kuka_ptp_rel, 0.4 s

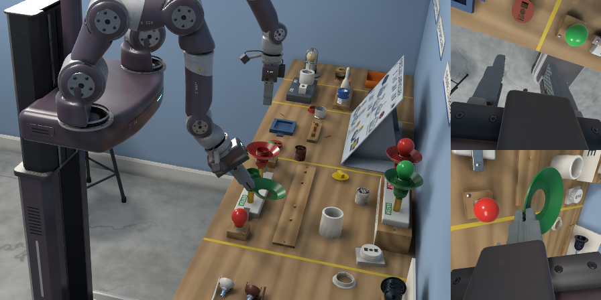R joints -20 23 50 104 0 -34 -90, 442 -49 955, 56 20 -80, 75 27 60, 2. L joints 38 34 27 87 0 32 -30, 391 447 989, 0 0 -100, 14 -99 0, 54. Torso joints 822. Base. Camera 690 -1415 1792, -20 86 -47, 97 25 5

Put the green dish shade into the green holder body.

R: PTP_REL {A1 -11.77, A2 -3.78, A3 -1.23, A4 2.75, A5 0.22, A6 2.20, A7 -0.57}
R: GRIP(0.4)
L: PTP_REL {A1 -0.08, A2 0.06, A3 -0.03, A4 -0.07, A5 -0.05, A6 0.06, A7 0.13}
